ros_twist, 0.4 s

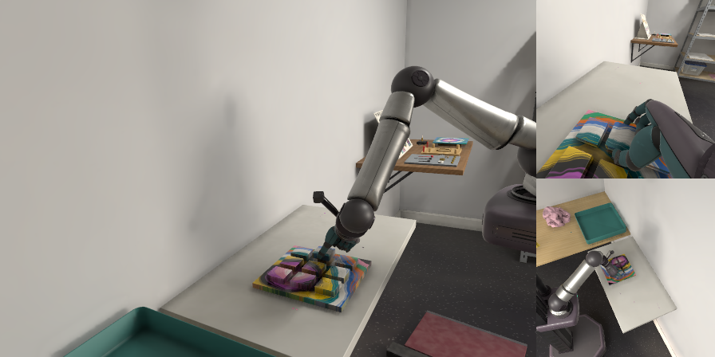R 493 298 47, 54 12 -83, 23 -97 0, 29, tips 15 16 125, 15 75 125, 6 45 63, -10 43 56, -22 41 51. Camera -71 1071 524, 68 -68 -26, -72 -69 -6

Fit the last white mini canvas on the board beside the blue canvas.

twist: {linear: {x: 0.000, y: -0.001, z: -0.021}, angular: {x: 0.00, y: 0.00, z: 0.00}}
gripper: {position: 0.014}
thumb: {thumb_x: 0.000, thumb_y: 0.000, thumb_z: 0.000}
index: {index_x: 0.000, index_y: 0.000, index_z: 0.000}
middle: {middle_x: 0.000, middle_y: 0.000, middle_z: 0.000}
ring: {ring_x: 0.000, ring_y: 0.000, ring_z: 0.000}
little: {little_x: 0.000, little_y: 0.000, little_z: 0.000}
